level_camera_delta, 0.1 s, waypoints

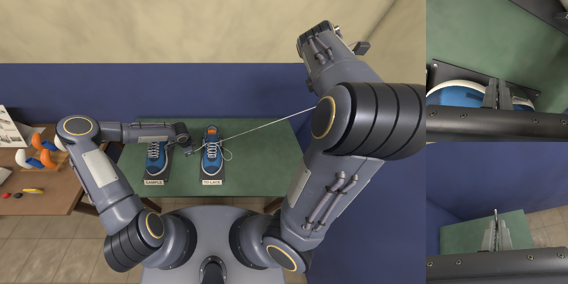R 411 320 416, 63 77 -9, -14 0 -99, 4. L -126 687 430, 7 98 17, -32 -14 94, 3. Base. Head 0 54. Camera 802, 0 81 59, 100 0 0

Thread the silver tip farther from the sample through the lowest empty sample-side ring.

R500501500500500501496 L437553461485487505497 B500500500 E498500
